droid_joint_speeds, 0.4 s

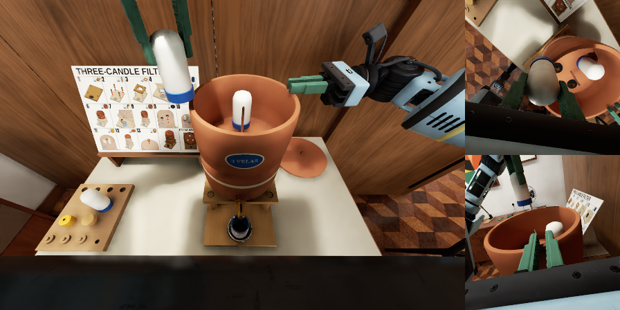R joints 108 57 -81 97 -10 52 -81, 511 -136 387, -2 100 -5, 100 2 0, 12. L joints 153 23 -94 84 126 -105 98, 449 98 473, -1 0 -100, 55 -83 0, 47. Torso joints 432. Base. Head 0 51. Camera 176 0 556, 63 0 -78, 0 -100 0

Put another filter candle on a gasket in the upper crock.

[0.00, 0.00, 0.00, 0.00, 0.00, 0.00, 0.00, 0.90, -0.05, -0.35, -0.08, -0.21, 0.01, 0.16, 0.61, 0.68, 0.000, 0.000, 0.000, 0.000, 0.00, 0.00]
